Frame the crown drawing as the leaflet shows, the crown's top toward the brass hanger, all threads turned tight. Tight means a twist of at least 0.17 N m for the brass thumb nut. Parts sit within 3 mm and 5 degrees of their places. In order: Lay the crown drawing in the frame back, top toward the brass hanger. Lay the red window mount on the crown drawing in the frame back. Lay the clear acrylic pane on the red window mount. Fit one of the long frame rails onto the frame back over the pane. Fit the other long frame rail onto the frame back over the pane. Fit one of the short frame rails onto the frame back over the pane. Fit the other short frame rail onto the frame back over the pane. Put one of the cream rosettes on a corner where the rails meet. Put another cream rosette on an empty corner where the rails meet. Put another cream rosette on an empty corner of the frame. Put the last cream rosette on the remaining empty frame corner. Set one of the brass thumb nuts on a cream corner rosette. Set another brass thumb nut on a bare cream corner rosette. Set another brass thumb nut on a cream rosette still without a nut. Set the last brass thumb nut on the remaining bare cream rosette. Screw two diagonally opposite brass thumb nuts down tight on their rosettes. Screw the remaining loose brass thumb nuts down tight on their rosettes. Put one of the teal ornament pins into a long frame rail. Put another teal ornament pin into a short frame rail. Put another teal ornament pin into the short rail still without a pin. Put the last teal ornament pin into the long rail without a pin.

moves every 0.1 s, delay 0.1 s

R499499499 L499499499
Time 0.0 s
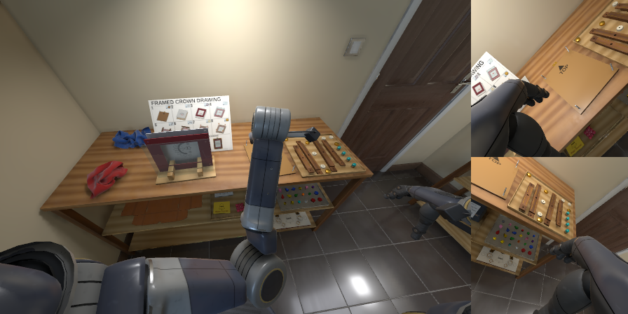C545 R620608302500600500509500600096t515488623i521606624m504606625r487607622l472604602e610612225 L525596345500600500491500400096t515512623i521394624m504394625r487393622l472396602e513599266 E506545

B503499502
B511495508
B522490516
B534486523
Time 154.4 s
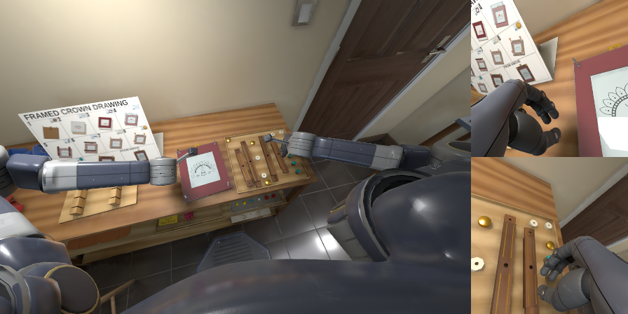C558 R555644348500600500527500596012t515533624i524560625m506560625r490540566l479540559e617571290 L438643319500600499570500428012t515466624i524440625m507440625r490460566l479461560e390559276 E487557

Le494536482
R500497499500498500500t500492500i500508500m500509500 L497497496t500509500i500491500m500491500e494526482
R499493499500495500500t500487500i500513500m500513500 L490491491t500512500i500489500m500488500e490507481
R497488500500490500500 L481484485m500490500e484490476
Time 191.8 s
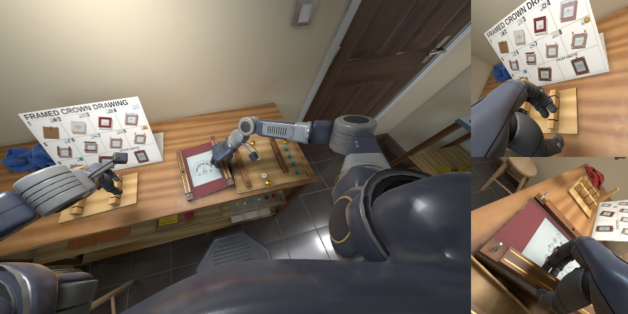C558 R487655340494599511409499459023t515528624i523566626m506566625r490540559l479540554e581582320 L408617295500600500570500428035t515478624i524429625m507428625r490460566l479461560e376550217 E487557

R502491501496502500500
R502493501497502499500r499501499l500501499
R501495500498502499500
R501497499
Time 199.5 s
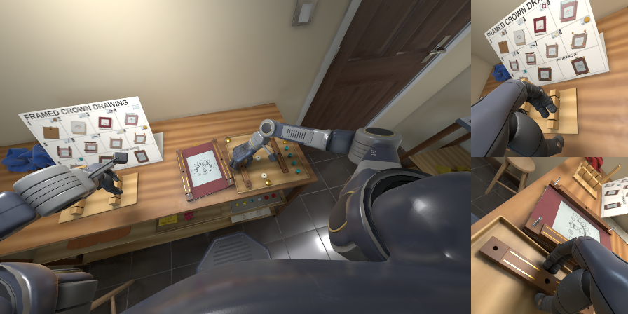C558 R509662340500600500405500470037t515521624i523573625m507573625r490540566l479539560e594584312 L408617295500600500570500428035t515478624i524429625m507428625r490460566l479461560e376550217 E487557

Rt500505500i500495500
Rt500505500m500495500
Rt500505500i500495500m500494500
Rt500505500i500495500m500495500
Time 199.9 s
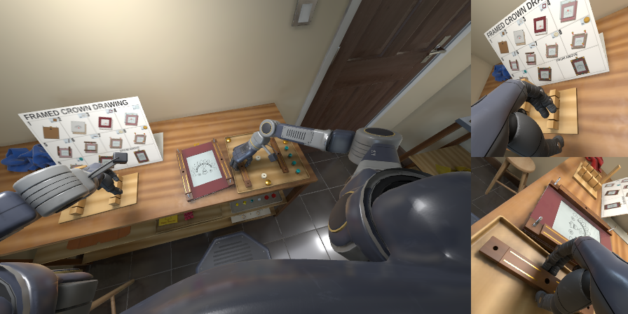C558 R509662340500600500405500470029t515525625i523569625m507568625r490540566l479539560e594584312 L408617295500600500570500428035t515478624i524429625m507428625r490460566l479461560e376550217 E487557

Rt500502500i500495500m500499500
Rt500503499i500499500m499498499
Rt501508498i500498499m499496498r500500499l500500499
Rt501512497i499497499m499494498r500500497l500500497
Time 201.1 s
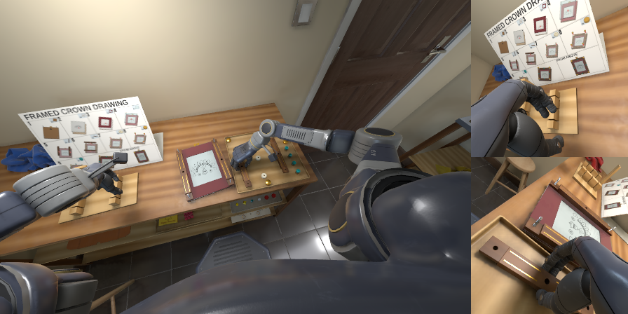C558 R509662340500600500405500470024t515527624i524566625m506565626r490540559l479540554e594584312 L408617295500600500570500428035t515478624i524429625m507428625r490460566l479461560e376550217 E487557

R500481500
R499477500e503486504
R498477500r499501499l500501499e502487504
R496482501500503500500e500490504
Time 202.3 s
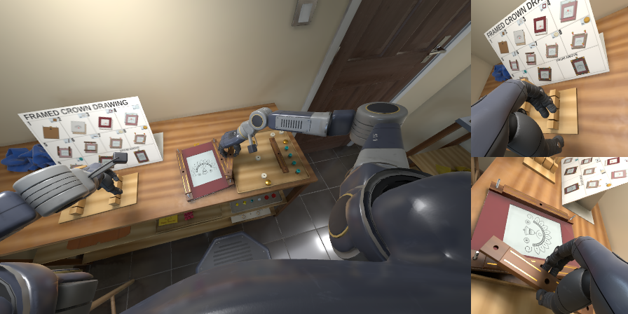C558 R494647347500600500400500508024t515527624i523566625m506565626r490542556l478542551e589571319 L408617295500600500570500428035t515478624i524429625m507428625r490460566l479461560e376550217 E487557

R477499511501519500500e476482515
R477499511501518500500e471483515
R477499511500518500500
R477499511500519501500
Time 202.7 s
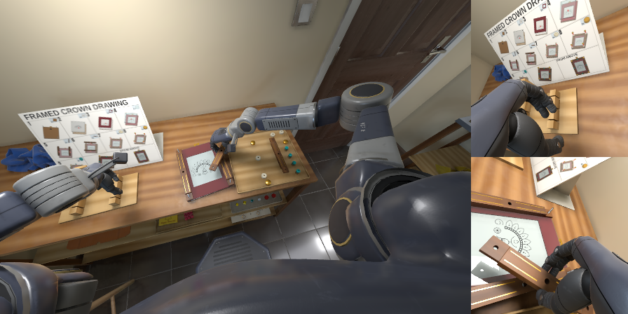C558 R484646352501600500406500534024t515527624i523566625m506565626r490542556l478542551e579563326 L408617295500600500570500428035t515478624i524429625m507428625r490460566l479461560e376550217 E487557

R476499511500519501500
R476498510500519500500e472503507
R477499511500519500500e471505506
R477499511501519501500
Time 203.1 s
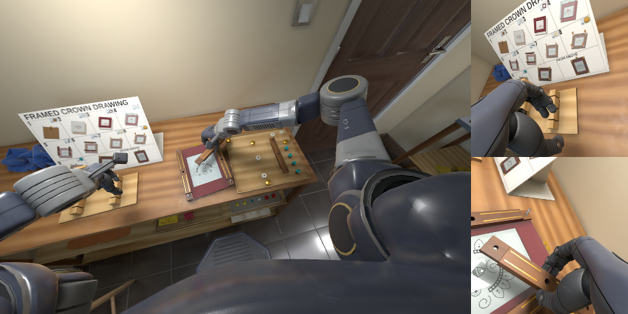C558 R473646357501600500419501559024t515527624i523566625m506565626r490542556l478542551e567562329 L408617295500600500570500428035t515478624i524429625m507428625r490460566l479461560e376550217 E487557

R477499511501519501500
R477499511500518500500
R478500510500518500500
R479501509500517500500
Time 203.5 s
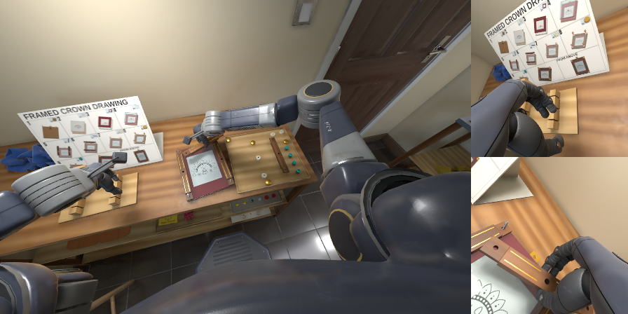C558 R463646362500600500438501579024t515527624i523566625m506565626r490542556l478542551e554566330 L408616295500600500570500428035t515478624i524429625m507428625r490460566l479461560e377549216 E487557

R481501509501516500500e469504497
R484500508501513500500e473502496
R488499506500510500500e479502496
R493500503500507500500e486503497
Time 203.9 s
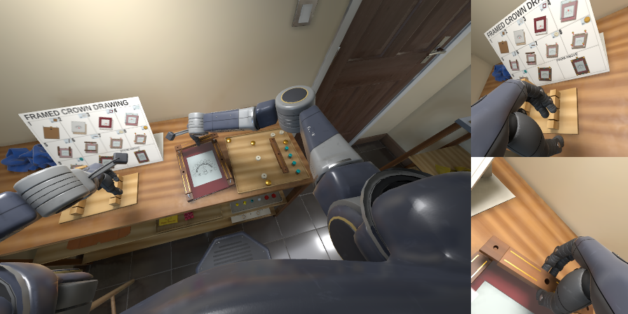C558 R455647366500600500457500590024t515527624i523566625m506565626r490542556l478542551e541569329 L408617295500600500570500428035t515478624i524429625m507428625r490460566l479461560e377550217 E487557

R496500502501504501500e489502499
R499499501
R500498499500500500500
hold
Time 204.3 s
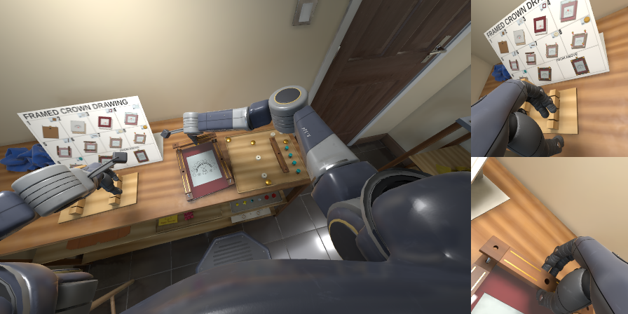C558 R453647367500600500462500592024t515527624i523566625m506565626r490542556l478542551e537568328 L408616295500600500570500428035t515478624i524429625m507428625r490460566l479461560e377549217 E487557

R501499499t499512497r500501500
R501500500
R502505500
R502511499500499500500
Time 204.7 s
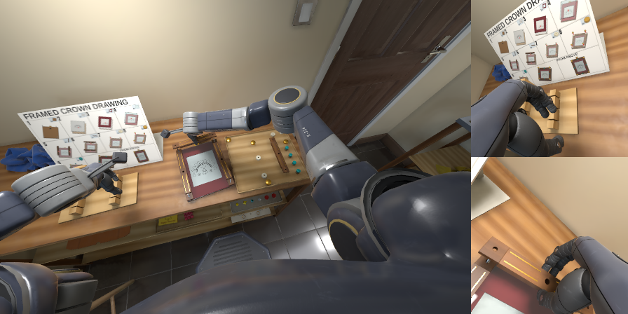C558 R452647367500600500462500592023t514527624i523565625m507565626r490543556l478542551e536568328 L408616295500600500570500428035t515478624i524429625m507428625r490460566l479461560e377549217 E487557

R502512498
R501510498
R501508500
R501508500t502512497
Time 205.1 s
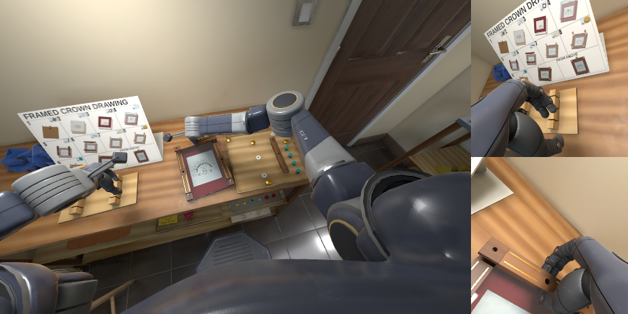C558 R453652367500600500461500592023t514527624i523565625m507566626r490543556l478542551e536571328 L408616295500600500570500428035t515478624i524429625m507428625r490460566l479461560e377549217 E487557

R502511500
R502514500
R501513500
R500509500t501508498i500497499m500496499
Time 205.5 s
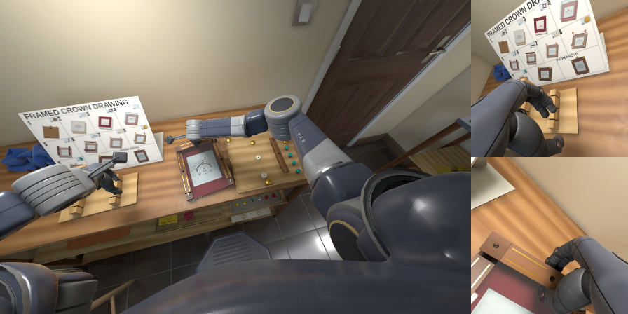C558 R453656367500600500461500592012t515534623i523562625m506561624r490543556l478542551e535574327 L408616296500600500570500428035t515478624i524429625m507428625r490460566l479461560e377549217 E487557

R501503499i500497499
Rm500498500
Rt501506499i500498500
Rm500499500
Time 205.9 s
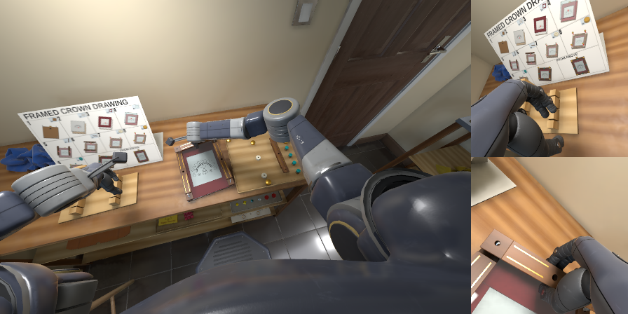C558 R453658367500600500461500592008t516536623i523560624m506558624r490543556l478542551e534575327 L408616295500600500570500428035t515478624i524429625m507428625r490460566l479461560e377549217 E487557

Rt500504499
Rt500501500i500499500
Rt500499500i500501500m500501500
Rt500498500i500502500m500503500
Rt500497499i500504499m500505500
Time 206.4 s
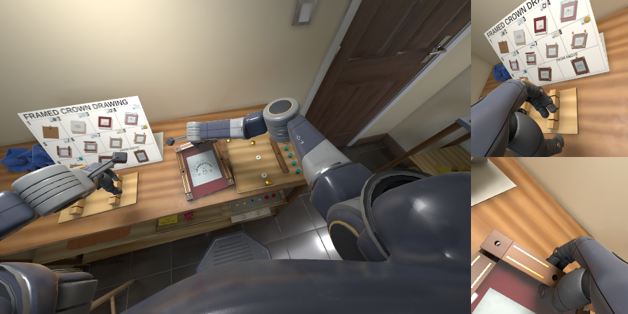C558 R453658367500600500461500592010t515534623i523561624m506558624r490543556l478542551e534575327 L408616295500600500570500428035t515478624i524429625m507428625r490460566l479461560e377549217 E487557

Rt500496500i500505500m500505501
Rt500486501i500512501m500514501r500499502l500500503
Rt500487501m500513501r500498506l500499503
Rt500490501i500508501r500499504l501498506
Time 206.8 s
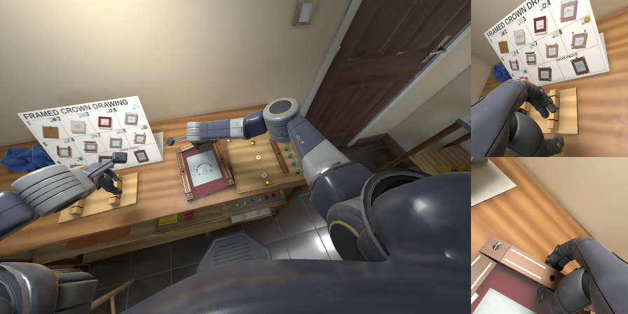C558 R453658367500600500461500592028t515526624i523569625m506568625r490542557l478541552e534575326 L408616295500600500570500428035t515478624i524429625m507428625r490460566l479461560e377549217 E487557

Rr500499503l500499504
Rt500498500r500500502l500500503
Rt500499500l500500502
Rr500500502
R501496500m500501501r500500502
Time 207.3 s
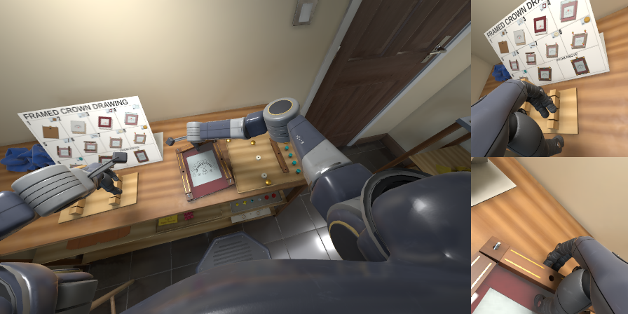C558 R453658367500600500461500592041t515519624i523575625m506575625r490541562l478540557e534575327 L408616295500600500570500428035t515478624i524429625m507428625r490460566l479461560e377549217 E487557

R501492500r500500502l500500501e499494501
R501492500r500500502
R501494500
R501497499r500499501
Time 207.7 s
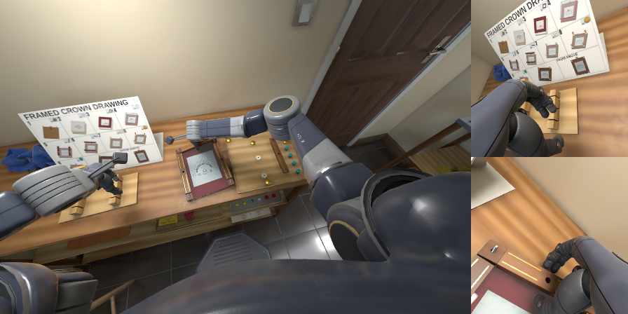C558 R452656367500600500461500592042t515518624i523575625m506576626r490541564l478540559e534574327 L408617295500600500570500428035t515478624i524429625m507428625r490460566l479461560e377550217 E487557

R501498499r500499501l501499501
hold
hold
R499499498502500498500t500502500i500499500m500498499
R498499498503499495500t500508499i500496499m500495498r500500499l500500499
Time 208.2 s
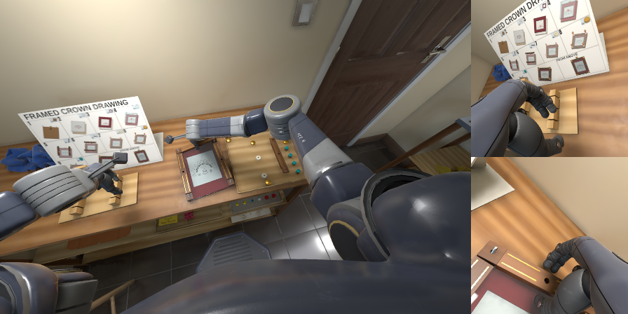C558 R452655367500600500461500592042t515518624i523575625m506576626r490540566l479539560e535574327 L408617295500600500570500428035t515478624i524429625m507428625r490460566l479461560e377550217 E487557

R497499497503499494500t500502500i500499500m500498500r499500500l500500499
R497499497503499494500t501508499i500495499m500496499r500501498l500500498
R498500498503500495500t500501500i500500501m500500501r500500501l500500501
R499499499502500497500t501507499i500496499m500497499r500501499l500500499
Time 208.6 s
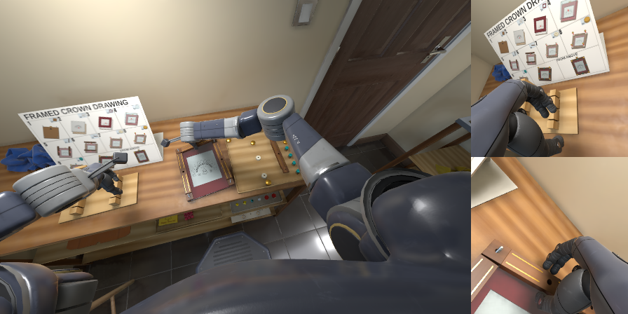C558 R451655367508600504460499592034t515523624i523572625m506572625r490540565l479539559e530573326 L408617295500600500570500428035t515478624i524429625m507428625r490460566l479461560e377550217 E487557

R500499499t500496501i500502501m500501501r500500501l500500501
hold
Rt499500501i500498501m500497501
Rt500504500i500494500m500495500
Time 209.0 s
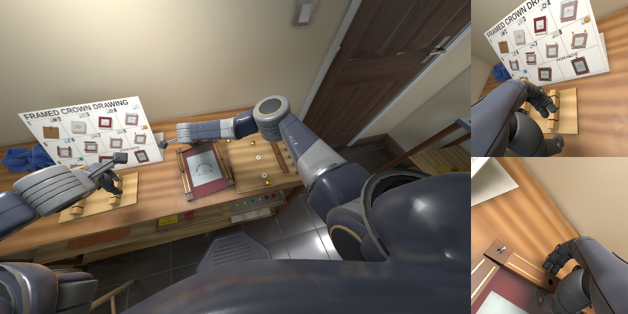C558 R451655367511599506460499592033t515524624i523572626m506571625r490540565l478539559e528573325 L408617295500600500570500428035t515478624i524429625m507428625r490460566l479461560e377550217 E487557

Rt500505500m500495500
Rt500505500i500493500m500495500
Rt499500500i500498500m500499500
Rt500507498i500496498m500497498r500500499l501500499
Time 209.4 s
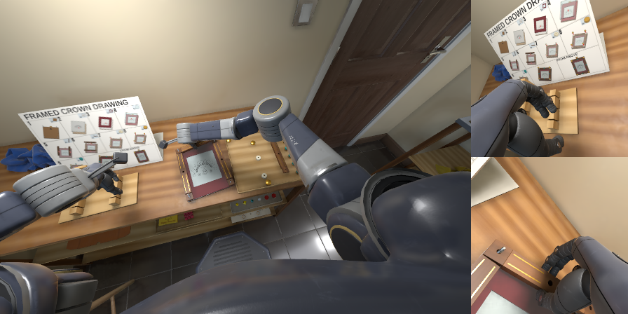C558 R451655367511599506460499592026t515526624i523567626m506567626r490540566l478539559e528573325 L408617295500600500570500428035t515478624i524429625m507428625r490460566l479461560e377550217 E487557

Rt501515496i499493497m500494497r500500497l501500497
Rt502520494i499491497m499492497
Rt502518495r500500497
Rt502518495i499491498r500500497l501500497
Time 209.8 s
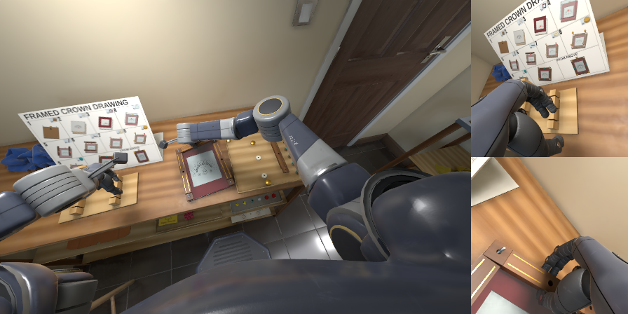C558 R451655367511599506460499592024t515527624i524566625m507566625r490540564l479539558e528573325 L408617295500600500570500428035t515478624i524429625m507428625r490460566l479461560e377550217 E487557

Rm500492497
Rr500500497
Ri499490497r500500497l500500498
hold
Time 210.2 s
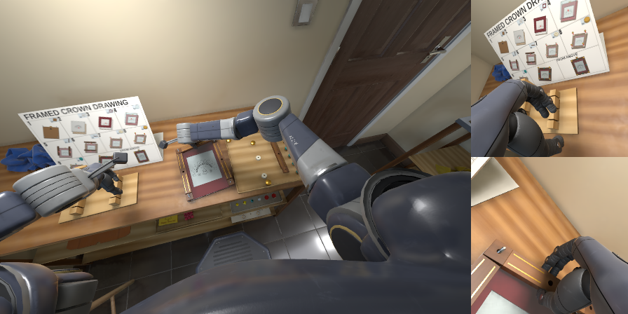C558 R451655367511599506460499592023t515528624i524566625m506566625r490540560l480539554e528573325 L408617295500600500570500428035t515478624i524429625m507428625r490460566l479461560e377550217 E487557

R502497499499500501500
R503495499498501502500r499501498l500501499
R503494499498502503500
R503495498498502504500
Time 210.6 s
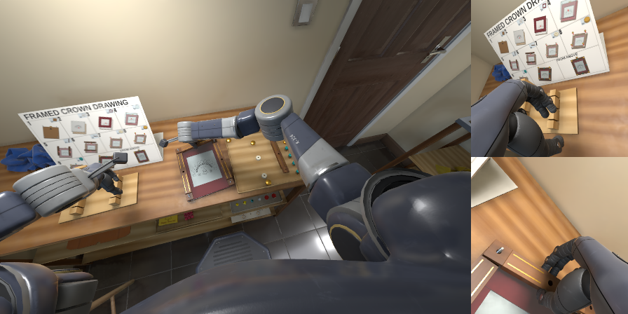C558 R451655367510599505460500592023t515528624i524565625m506566625r490540558l479539553e529573326 L408617295500600500570500428035t515478624i524429625m507428625r490460566l479461560e377550217 E487557

R502496498r500501499l500501499
R502497498499501502500
hold
Rr500502499l500501499
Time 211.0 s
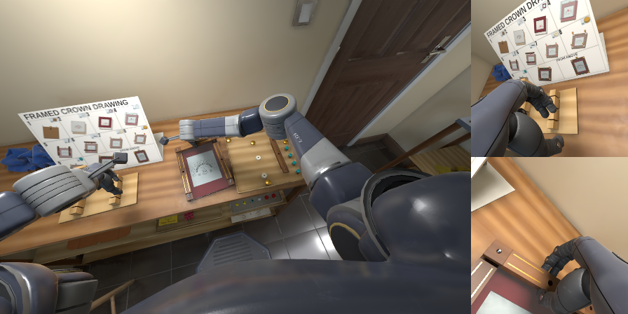C558 R451653366505600502463500593023t515528624i524565625m506566625r490541557l478541551e531572326 L408617295500600500570500428035t515478624i524429625m507428625r490460566l479461560e377550217 E487557

hold
hold
R501499500499500501500
R501500500498500503500
R502501500498500503500
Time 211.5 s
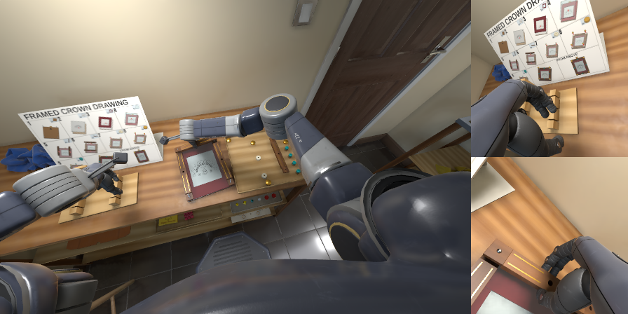C558 R451653366505600501463501593023t515528624i524565625m506566625r490543556l478542550e532572326 L408617295500600500570500428035t515478624i524429625m507428625r490460566l479461560e377550217 E487557

R502502499499500503500e502499501
R501502499500500503500e502501500
R501501499500500502500e501501500
Re500501500
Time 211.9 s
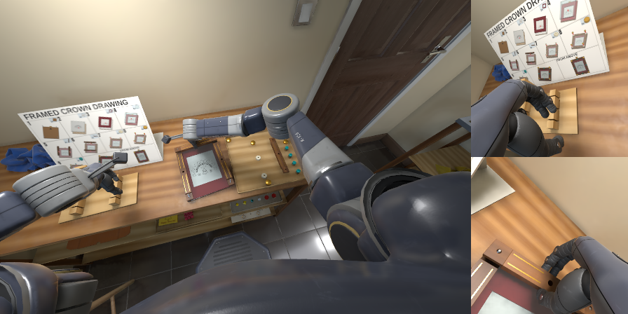C558 R451654366501600499463501593023t515528624i524565625m506566625r490543556l478542550e533573327 L408616295500600500570500428035t515478624i524429625m507428625r490460566l479461560e377550217 E487557

hold
hold
hold
hold
R501502500
